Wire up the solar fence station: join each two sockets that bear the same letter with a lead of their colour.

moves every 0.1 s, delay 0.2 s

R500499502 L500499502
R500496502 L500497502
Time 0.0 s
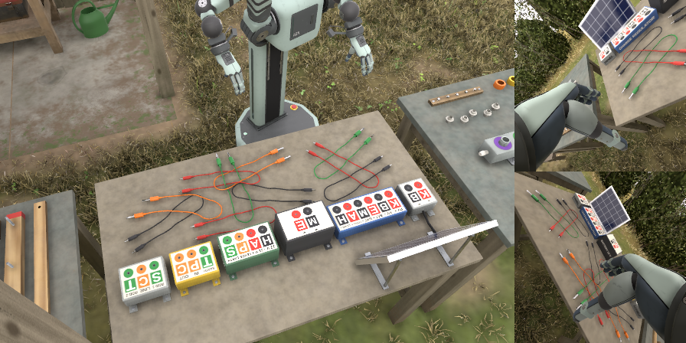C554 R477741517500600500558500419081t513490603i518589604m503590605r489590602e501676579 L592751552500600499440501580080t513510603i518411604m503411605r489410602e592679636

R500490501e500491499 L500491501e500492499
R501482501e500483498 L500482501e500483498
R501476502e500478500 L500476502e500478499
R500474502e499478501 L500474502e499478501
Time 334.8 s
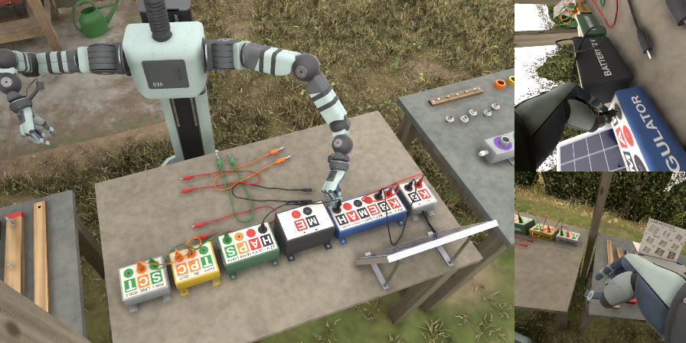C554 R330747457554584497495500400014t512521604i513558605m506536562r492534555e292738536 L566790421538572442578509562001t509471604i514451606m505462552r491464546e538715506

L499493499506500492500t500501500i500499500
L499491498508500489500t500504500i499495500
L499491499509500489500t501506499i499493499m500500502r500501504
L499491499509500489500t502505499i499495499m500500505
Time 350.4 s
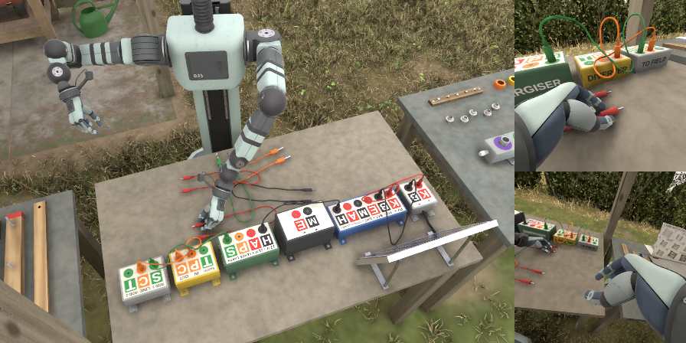C554 R365748469554584497494500400014t512521604i513558605m506536562r492534555e328737548 L449808412433570478469501595007t514473605i513443606m505463563r491466555e511721473

Lt498493499i500507499
Lt499495498i500505498
L501501502t499489495i501511496m500500498r500500498
L501498502t501483493i503517494m500500497
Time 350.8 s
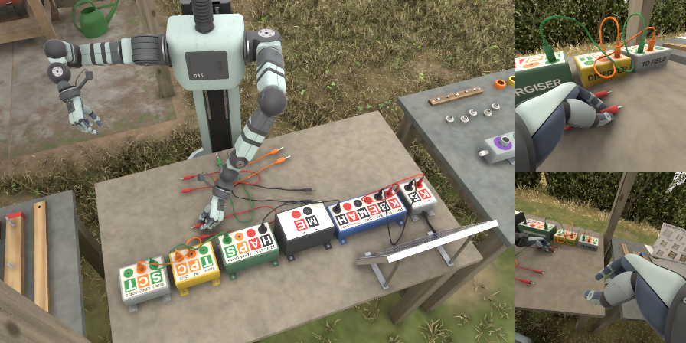C554 R365748469554584497494500400014t512521604i513558605m506536562r492534555e328737548 L449808412433570478469501595001t514469606i513447606m505463563r491466555e511721473

L501495501t501482493i503518494r500500497
L501493501t501485495i503515495m500500497
L501494501t500490497i501509497m500500497r500500498
Lt500492497i500508497r500500498
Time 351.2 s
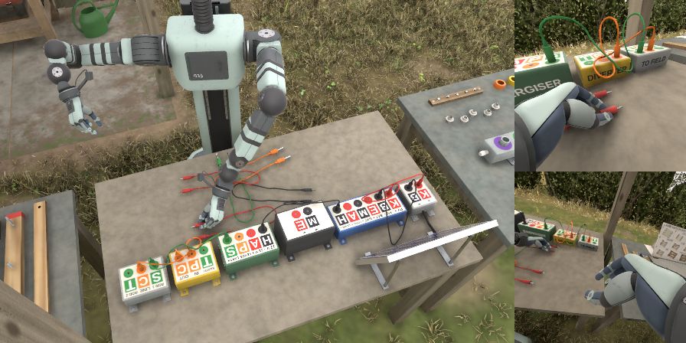C554 R365748469554584497494500400014t512521604i513558605m506536562r492534555e328737548 L449807412433571478469500595000t514468605i514448606m506463560r491466553e511720473

Lm500500497r500500498
Lr500500498
L501498501t501489496i501509497m500500498r500499498
L501490501t502488496i502511497m500500498r500499498
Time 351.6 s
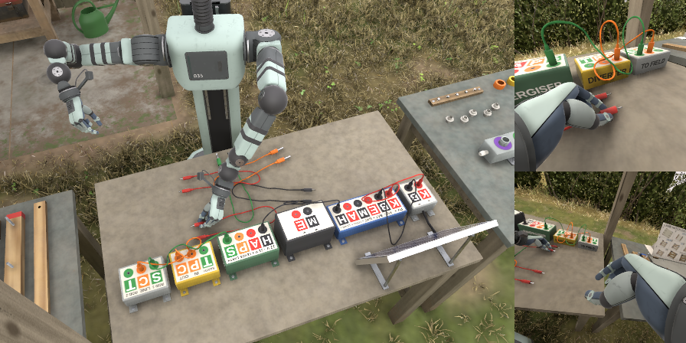C554 R365748469554584497494500400014t512521604i513558605m506536562r492534555e328737548 L449806412433571478469500595001t513469605i513448605m506463556r491466550e511720474

L501479502t502487496m500500498
L503466503499501503500m500500498r500499499
L506456505498503505500i502512496m500499498r500499499
L511450507498504508500
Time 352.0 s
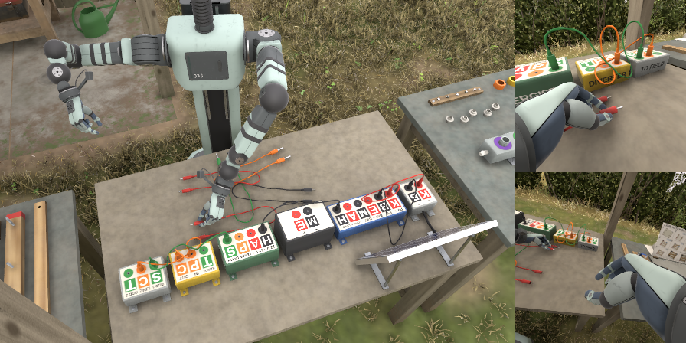C554 R365748469554584497494500400014t512521604i513558605m506536562r492534555e328737548 L449800412433570478470500595000t513468605i513448606m506463554r491465548e513713474

L514449510497505511500
L515450512497506513500
L516450512497507514500t502487495i502513495r500499499
L516451512497507514500t502484494i502516494
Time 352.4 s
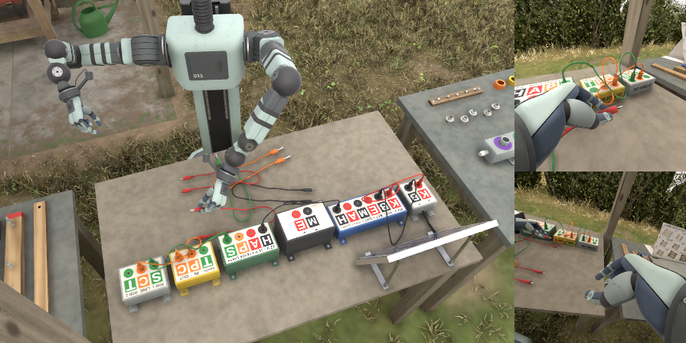C554 R365748469554584497494500400014t512521604i513558605m506536562r492534555e328737548 L453779416423560480475500597000t514468605i514448606m506462552r491464547e527701480

L516451512497507514500t502482492i502518493
L516451511498506513500t502484493i502516494
L516451511498506513500t502488495i502511496
L515451512499506512500t501488496
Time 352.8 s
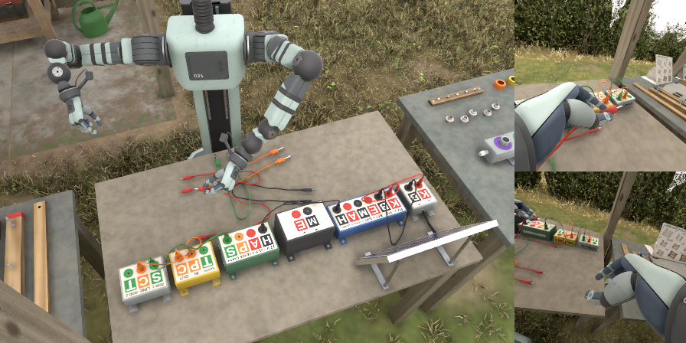C554 R365748469554584497494500400014t512521604i513558605m506536562r492534555e328737548 L460757421411543486485500599000t514468605i513448605m506462552r491463547e541694490

L515451512499506512500
L515450511499506512500e524496524
L516451511499505511500
L515451511500505511500
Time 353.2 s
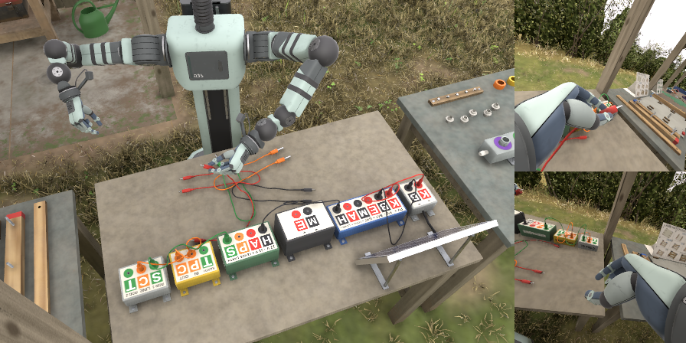C554 R365748469554584497494500400014t512521604i513558605m506536562r492534555e328738548 L466736426404526494494500600001t514468605i513448605m506462552r491463547e552691500

L514450511500505511500
L514450510500505510500
L513450510500505510500
L511449509500505510500
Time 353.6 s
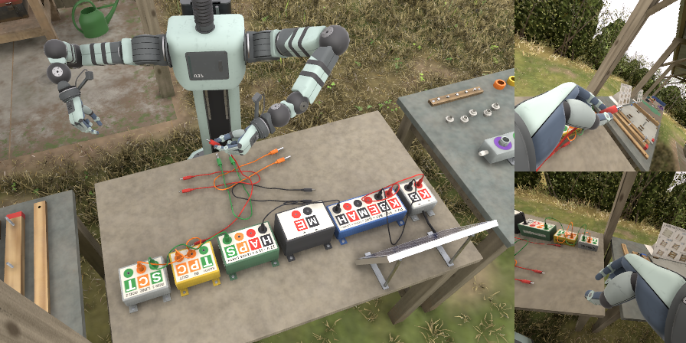C554 R365748469554584497494500400014t512521604i513558605m506536562r492534555e328738548 L472714430401510501501500600001t514468605i513448605m506462552r491463547e559689510

L510449507500505510500
L509449506501504510500
L508448506501504509500
L506447505501504509500
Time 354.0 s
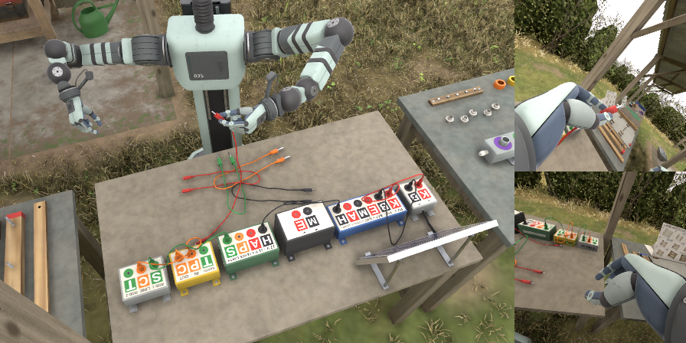C554 R365748469554584497494500400014t512521604i513558605m506536562r492534555e328738548 L476692434400496509509500600001t514468605i513448605m506462552r491463547e562688515

L504448503501504509500t502487495i502513496
L502448501501504508500t502484494i502515495
L501448500501504508500t502482492i503517493
L500452501501503507500t502480491i503520492
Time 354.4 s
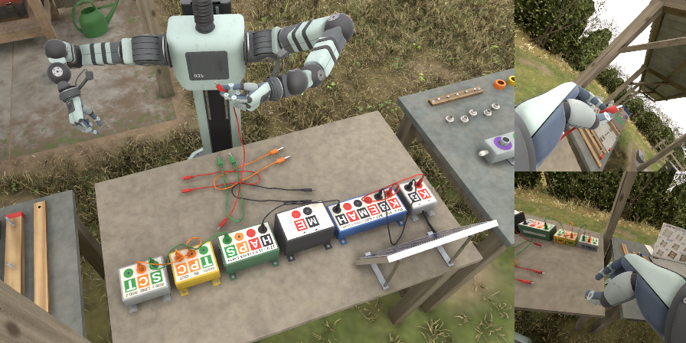C554 R365747469554584497494500400014t512521604i513558605m506536562r492534555e328738548 L478669435403482514514500599000t514468605i513448605m506462552r491463547e560685516

L500458501501502506500t502477490i504522491
L501466501500502505500t502480491i504520492
L501476501500502504500t502478490i504522491
L501487501t503476488i504525488
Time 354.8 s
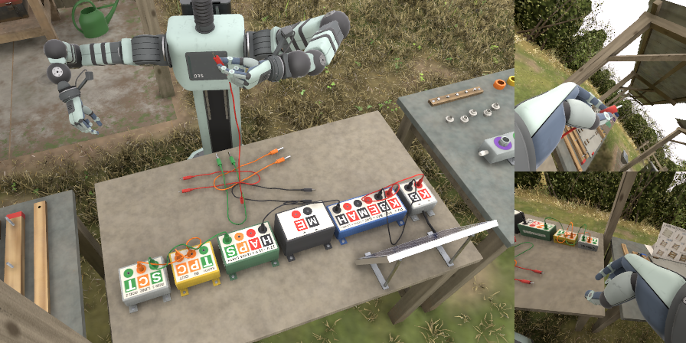C554 R365748469554584497494500400014t512521604i513558605m506536562r492534555e328738548 L478649435405473518519500598000t514467604i513448605m506462552r491463547e556682514

L501495501500500501500t503479490i502522490
Lt502486495i500515495
Lt502489496i501511496
hold
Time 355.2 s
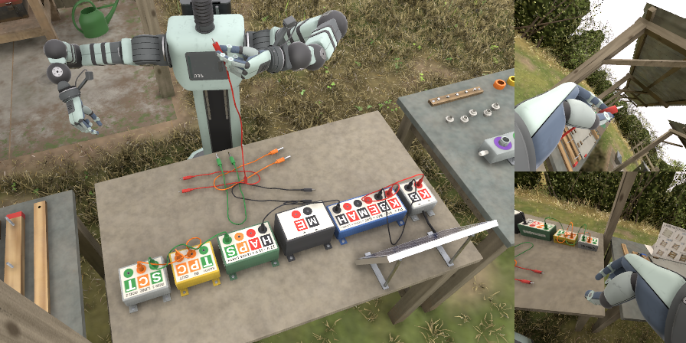C554 R365748469554584497494500400014t512521604i513558605m506536562r492534555e328738548 L478644435406471519520500598000t514467604i513448605m506462552r491463547e555681513

Li502512496
L501500502
hold
L501500502
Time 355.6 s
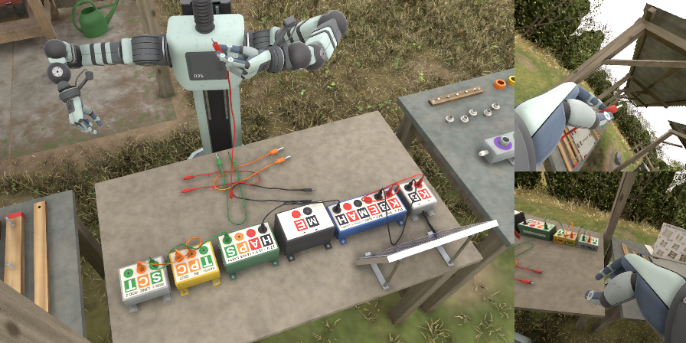C554 R365748469554584497494500400014t512521604i513558605m506536562r492534555e328738548 L478644435406470519520500598000t514468604i513448605m506462552r491463547e555681513

hold
hold
hold
hold
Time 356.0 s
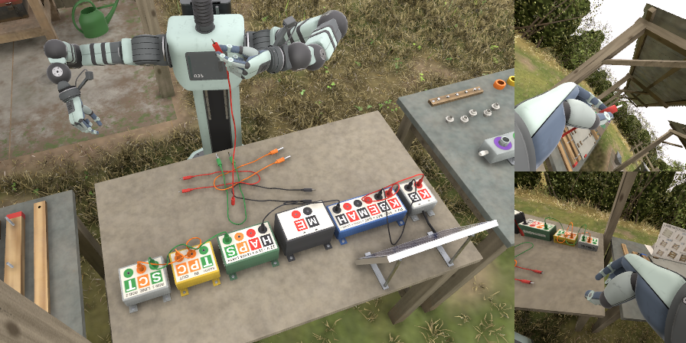C554 R365748469554584497494500400014t512521604i513558605m506536562r492534555e328738548 L478644435406470519520500598000t515468604i513448605m506462552r491463547e555681513

hold
hold
hold
hold
